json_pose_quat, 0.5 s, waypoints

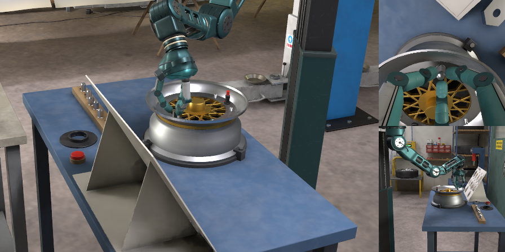R 311 511 140, 1 0 -100, 55 -83 1, 15, tips 0 -16 152, 13 7 152, -14 8 152. Base. Camera 264 2001 813, 1 -90 -44, -100 -3 4
{"arm": {"position": [0.311, 0.511, 0.140], "rotation": [0.003, 0.957, 0.289, 0.004], "gripper": 0.015, "thumb": [0.000, -0.016, 0.152], "index": [0.013, 0.007, 0.152], "middle": [-0.014, 0.008, 0.152]}, "base": [0.000, 0.000, 0.000]}

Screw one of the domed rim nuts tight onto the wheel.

{"arm": {"position": [0.311, 0.513, 0.130], "rotation": [0.002, 0.929, 0.369, 0.000], "gripper": 0.000, "thumb": [0.000, -0.002, 0.146], "index": [-0.003, -0.002, 0.143], "middle": [0.004, -0.003, 0.142]}}
